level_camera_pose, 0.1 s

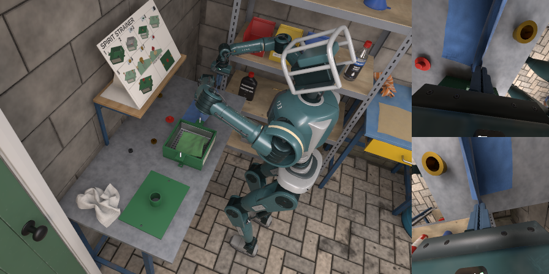R 170 1115 1351, -4 100 -7, -93 -1 36, 2. L 94 1121 1132, 3 100 8, 96 -1 -28, 2. Base. Camera 1228, 7 76 64, 100 -9 0
R543779588496600493407499536002 L523780533503600508596499472002 B500500500

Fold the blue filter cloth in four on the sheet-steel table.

R540781589496600493407498536000 L520782534504600507597498474000
